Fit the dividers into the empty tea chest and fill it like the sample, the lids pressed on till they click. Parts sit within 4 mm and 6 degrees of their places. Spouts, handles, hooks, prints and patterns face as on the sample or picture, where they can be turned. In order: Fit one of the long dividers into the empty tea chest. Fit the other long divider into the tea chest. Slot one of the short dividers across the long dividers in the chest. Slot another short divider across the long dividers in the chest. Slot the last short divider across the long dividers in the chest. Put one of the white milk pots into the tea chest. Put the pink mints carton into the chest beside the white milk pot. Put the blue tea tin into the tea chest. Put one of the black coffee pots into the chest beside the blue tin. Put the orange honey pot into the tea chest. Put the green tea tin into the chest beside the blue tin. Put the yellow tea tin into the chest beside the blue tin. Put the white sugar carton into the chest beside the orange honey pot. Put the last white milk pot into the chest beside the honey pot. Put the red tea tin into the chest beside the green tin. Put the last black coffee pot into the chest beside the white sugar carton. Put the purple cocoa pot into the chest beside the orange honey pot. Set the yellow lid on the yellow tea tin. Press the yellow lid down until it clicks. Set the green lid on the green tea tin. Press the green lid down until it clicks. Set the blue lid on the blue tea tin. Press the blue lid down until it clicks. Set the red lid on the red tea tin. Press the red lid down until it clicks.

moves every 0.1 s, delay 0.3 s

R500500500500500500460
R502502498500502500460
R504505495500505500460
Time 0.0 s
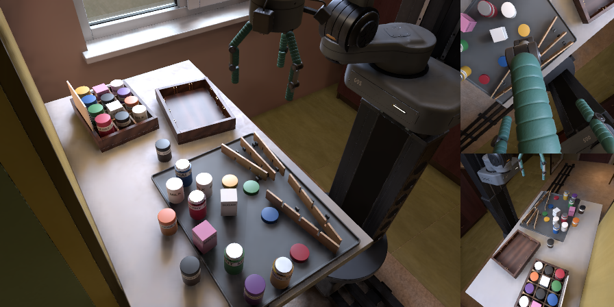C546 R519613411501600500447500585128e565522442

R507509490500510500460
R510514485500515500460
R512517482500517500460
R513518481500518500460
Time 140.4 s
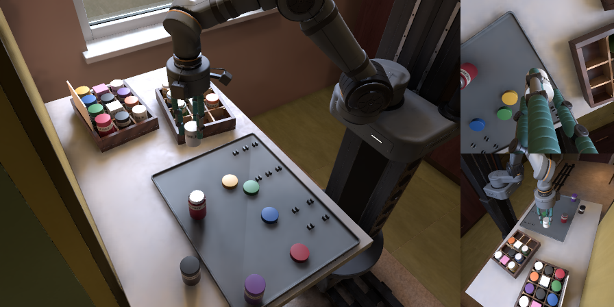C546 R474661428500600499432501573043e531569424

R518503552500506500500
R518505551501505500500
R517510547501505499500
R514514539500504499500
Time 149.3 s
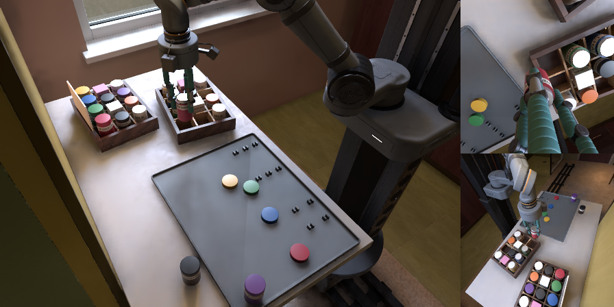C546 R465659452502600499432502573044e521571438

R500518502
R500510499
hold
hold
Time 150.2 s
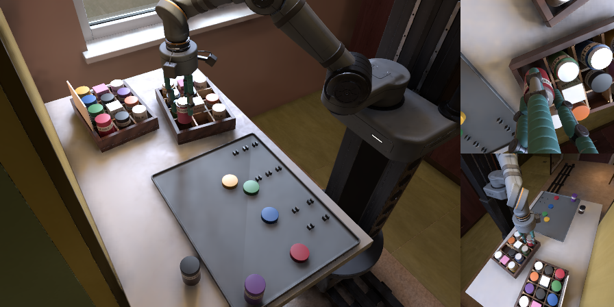C546 R464670460501600499431501572044e517576445

R500520500
R500513501
R500506501
R500501500
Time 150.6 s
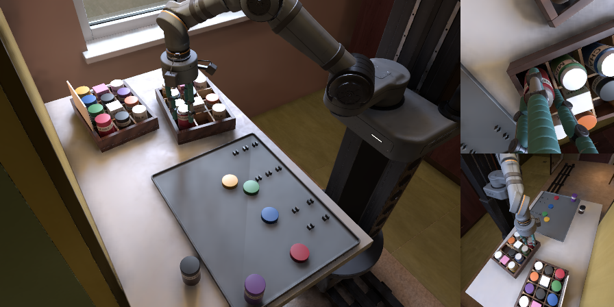C546 R464677460501600499431502572044e515580445

hold
hold
R500500500499500500510
R500500500499500500508
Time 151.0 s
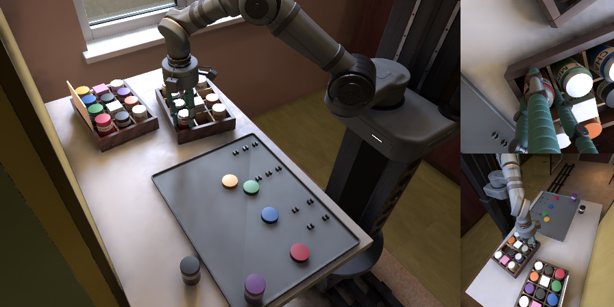C546 R464682460501600499431501572044e514582445

hold
hold
R500496500
R500488500
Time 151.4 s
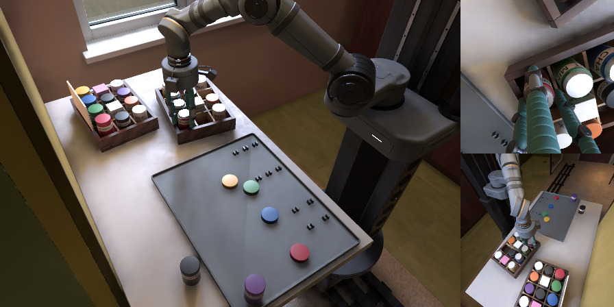C546 R464682460501600499431502572051e514582445

R500478500
R500470500
R501472492500499500503
R502482479
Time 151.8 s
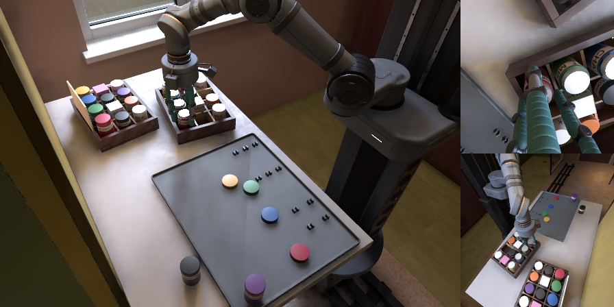C546 R464678460501600499431502572052e515581445

R504492464
R505496453
R506497448
R506498447
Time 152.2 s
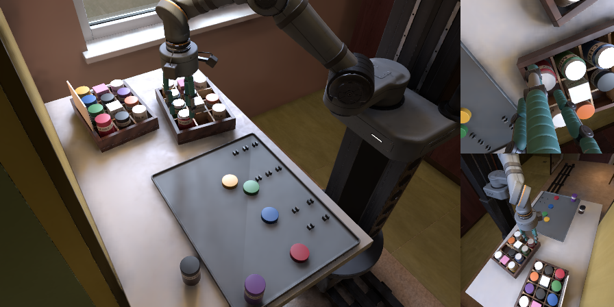C546 R464669456500600498430501571054e518575442

R506499448500499499500
R506499448
R506499447500499500500
R506500447
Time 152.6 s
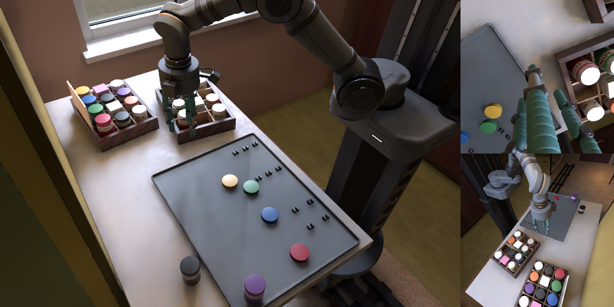C546 R467667432501600499430501571055e522573430

R505500447
R505500448500499500500e506508471
R505500447
R506500447
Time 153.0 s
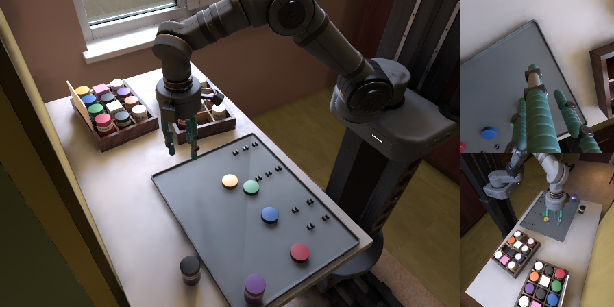C546 R470667410501600500429501571055e524573417

R506501447
R506501448499499500500
R506502448
R506503447
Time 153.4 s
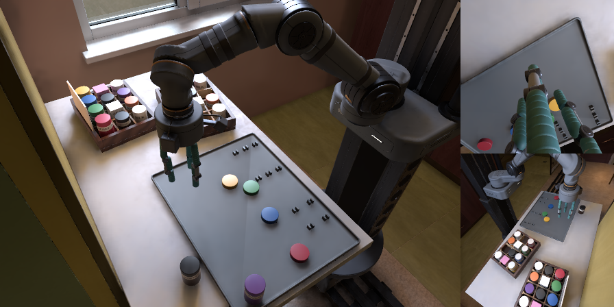C546 R472667390501600500429501570055e526577405

R505504448
R504505448500499501500
R505508448498499502500
R505511450496499504500
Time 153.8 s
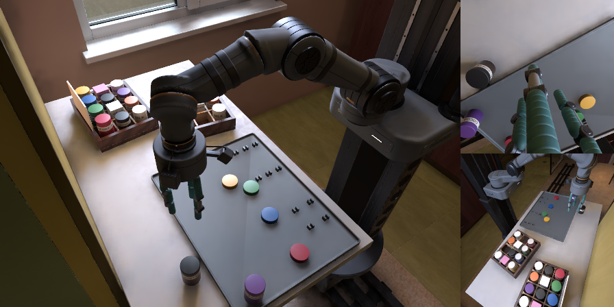C546 R475668365501600500428501569055e525583393

R503513459496499504500
R502514474497500503500
R499512488
R499505496498500501500
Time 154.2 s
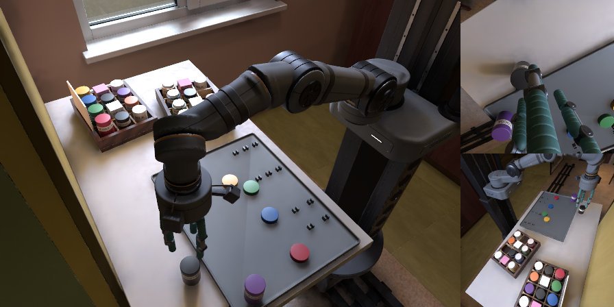C546 R477672343498600498427500568055e525593381

hold
hold
hold
R499505500
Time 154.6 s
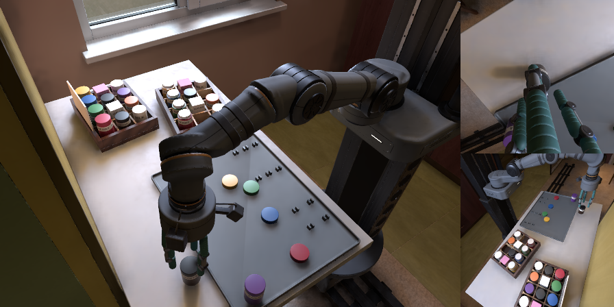C546 R477676338496600496427500569055e526597378

R499510500501500499500
R500516500
R500519500
R500516500500500499500e499513497
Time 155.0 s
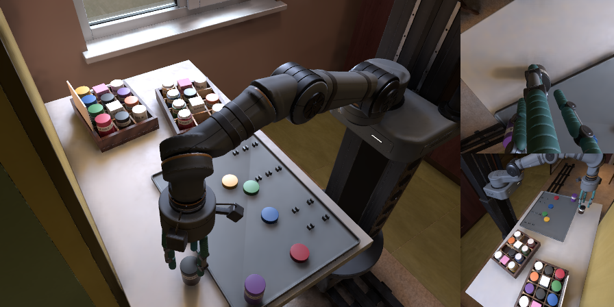C546 R477677338496600496427500568055e526597378

R500511500e499512497
R499506500e499505499
R500502500
hold
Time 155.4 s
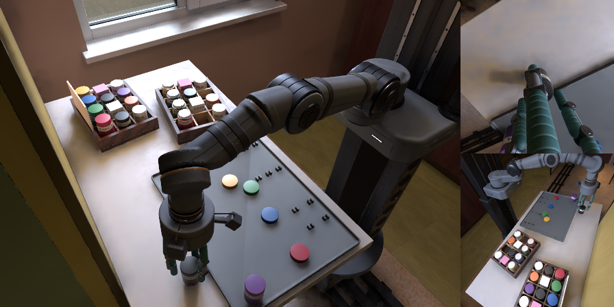C546 R477684338498600497427500568055e525602377

R500499500500499500484
R500500500
hold
hold
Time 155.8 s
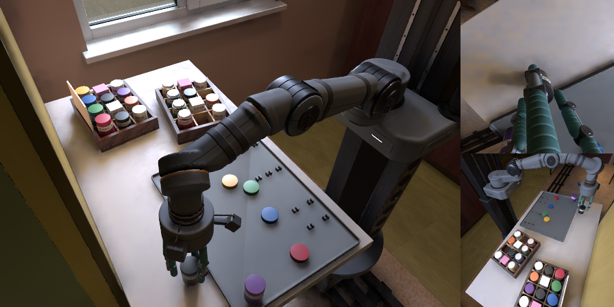C546 R477685339498600497427501568055e525603377

hold
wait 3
R500491500
R500480503500501501500
R500467512
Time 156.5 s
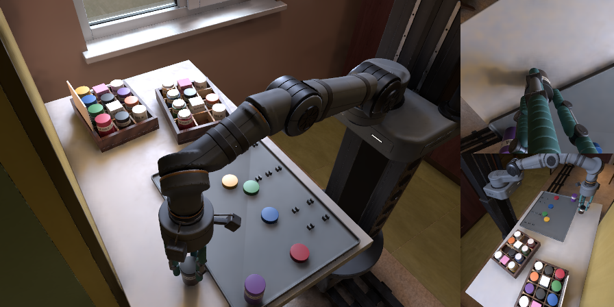C546 R477685339498600497427500568043e525603377

R501460522500502499500
R500461533501503499500
R499468543501504499500
R501475548500504499500
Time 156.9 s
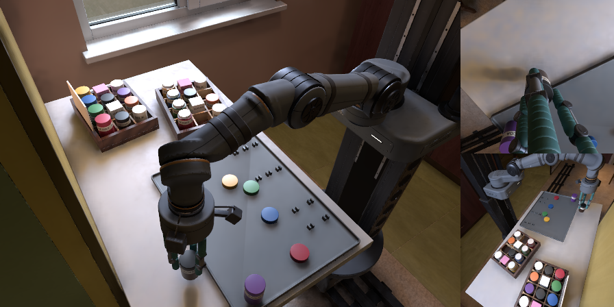C546 R477678340497600497427500568043e527597378

R501480551500505499500
R501485553501505500500
R500489554501505499500
R501492554501504499500
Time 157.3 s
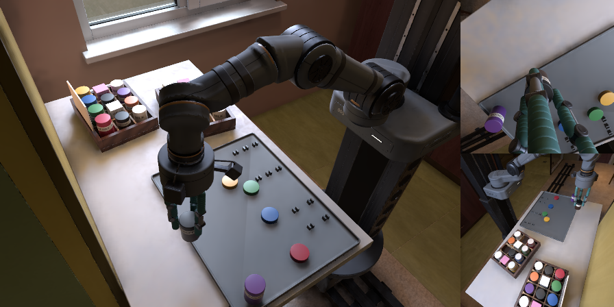C546 R477663357497600496431501572043e530582389

R500495556501505499500
R500497555501505500500
R500498555501505500500e504492524
R500498554501505499500e503495523
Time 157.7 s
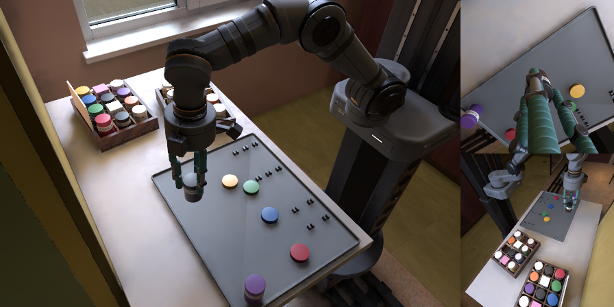C546 R477658377497600497435501576043e534572401

R500499554501505499500
R500500554501505500500
R500500554500505500500
R500500554500505500500
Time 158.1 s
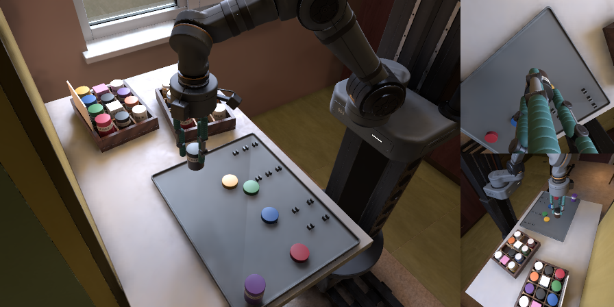C546 R477657400497600497441501581043e536567412

R500501555500505499500
R500501555501505499500
R500501554501505500500
R501501554500505500500
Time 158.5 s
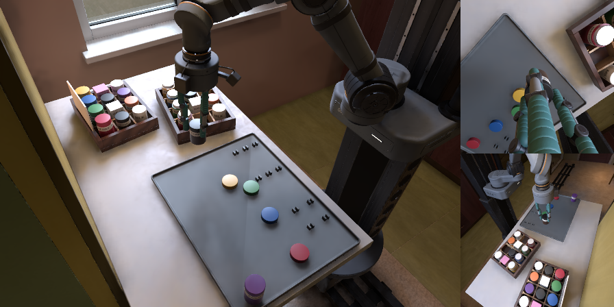C546 R477657426497600497448501585043e536565423

R501502553500504500500
R500504548501504500500
R499506538501504500500
R499515521
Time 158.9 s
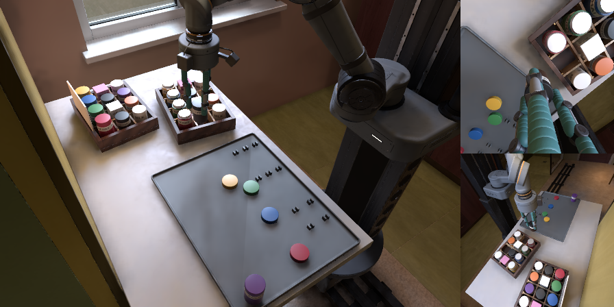C546 R477658449497600497454501589043e533565435

R500524508
R500525501
R500519499
R501511499
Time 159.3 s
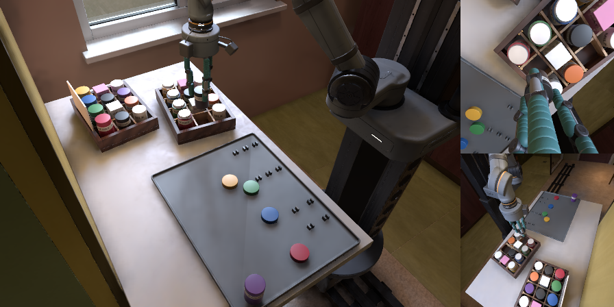C546 R477661466497600497459501591043e530567445

hold
R500499500
hold
hold
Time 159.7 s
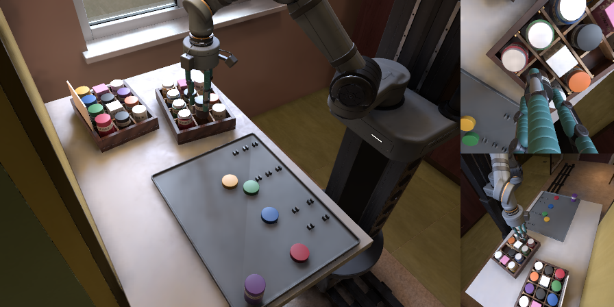C546 R477670466497600498459501591043e528570445

hold
R500507500499501500500
R499515500499502500500
R499522500e494512502
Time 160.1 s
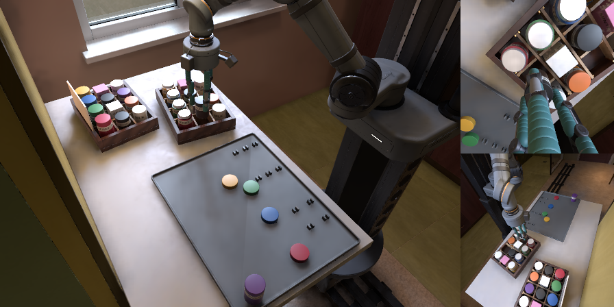C546 R477670466497600498459501591043e528570445

R500523499e494514501
R500519500
R500512500
R500506500
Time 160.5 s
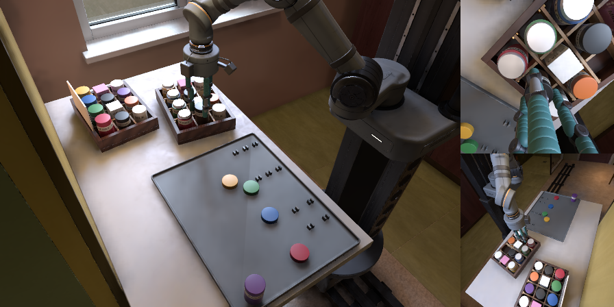C546 R477677466497600497460502592043e526573446

hold
hold
R500500500499500500510
R500500500499500500506
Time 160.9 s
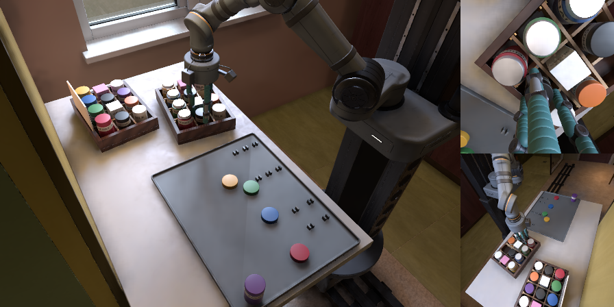C546 R477681466497600497460502592043e525576447

hold
hold
R500495500
R500487500
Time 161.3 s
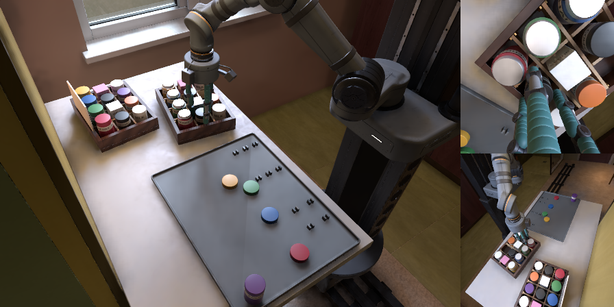C546 R477682466497600496460502592049e525576447

R500477500
R500471500
R503474491500500500506
R507484475
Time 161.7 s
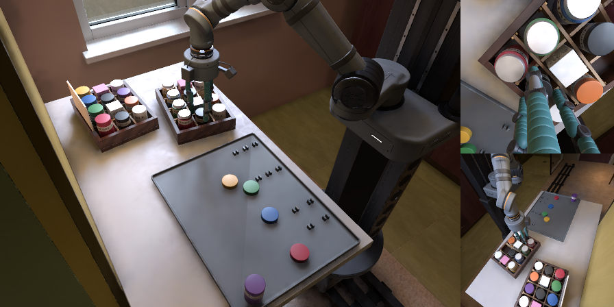C546 R477679466497600496460502592049e525575447

R510493459
R512496450
R513497448501500499500
R514498447
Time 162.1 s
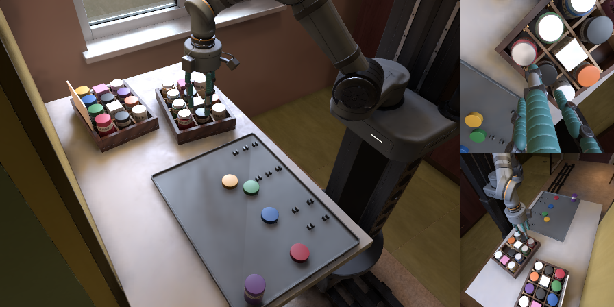C546 R479669459497600496460502592055e530569443

R514499445
R514499445
R514499446500500499500
R514499446
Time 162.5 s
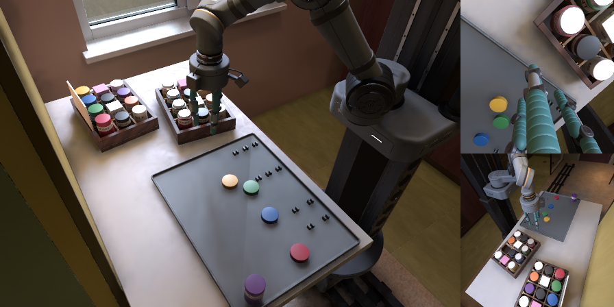C546 R484667439497600498460501592055e537566429

R513500446
R513500446
R513500447500500499500e511504473
R513500447e511506473
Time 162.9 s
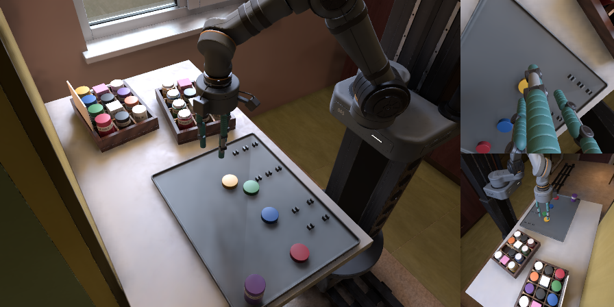C546 R490667413498600498460501592055e543564417

R514500446
R514500446
R514501446
R514501446500500499500
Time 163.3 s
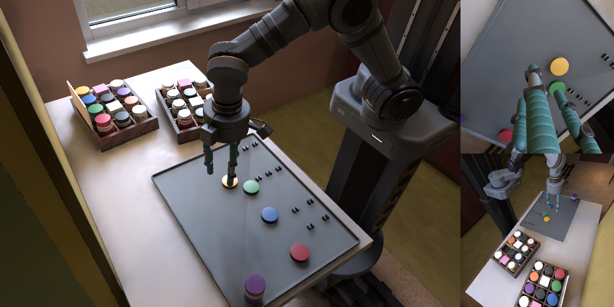C546 R496667390499600499460500592055e548566405

R514502446
R513503447
R514503447
R513504447
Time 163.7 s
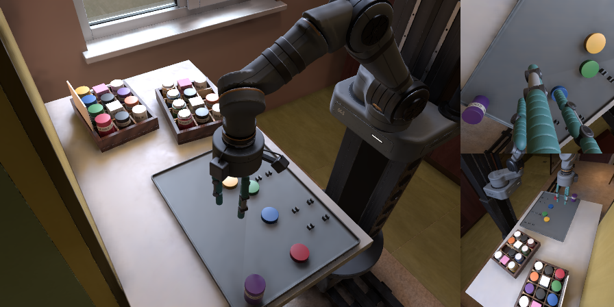C546 R502667367500600500461500592055e550569393

R513506447
R512509449500500499500
R510511457
R507513471
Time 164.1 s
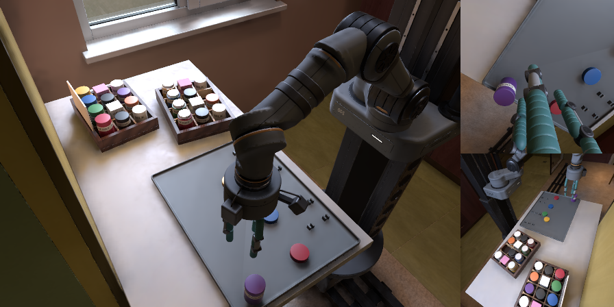C546 R508669344500600500461500592055e552575381

R503511486
R501505495
hold
hold
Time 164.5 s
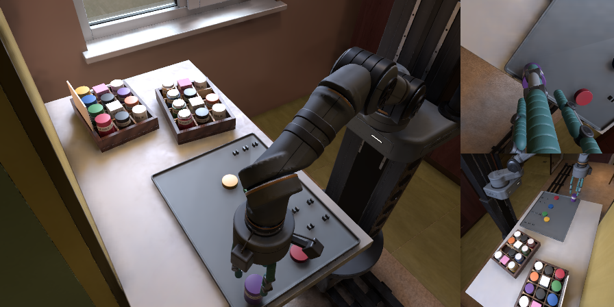C546 R512673329501600502461499592055e551584370

hold
R499500501500503500500
R499501500500505500500
R500502500500508500500
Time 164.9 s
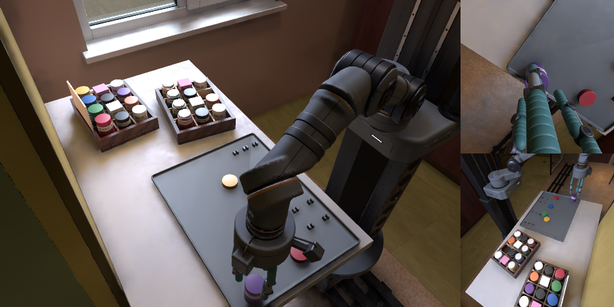C546 R512675328501600501461500592055e551585369

R500503500500511500500
R500504500500513500500e503505499
R499506500500512500500
R500512500500509500500
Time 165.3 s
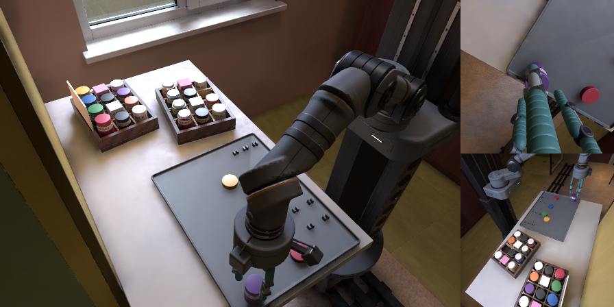C546 R512675328501600501469500595055e551585369

R499517500500506500500
R500517500
R500513500
R500506500
